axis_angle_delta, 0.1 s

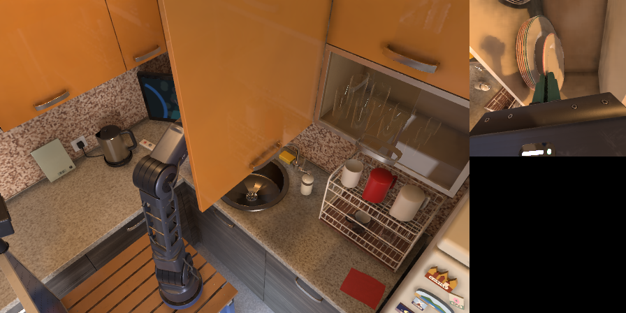R 870 7 705, 90 -18 -41, 40 -7 91, 3. Camera -116 -770 1555, 46 50 -73, 71 -71 -4

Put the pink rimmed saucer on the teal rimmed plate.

position: 3.7 -0.7 -0.9; rotation: 0.40 0.92 0.00 1.1; gripper: 0.0
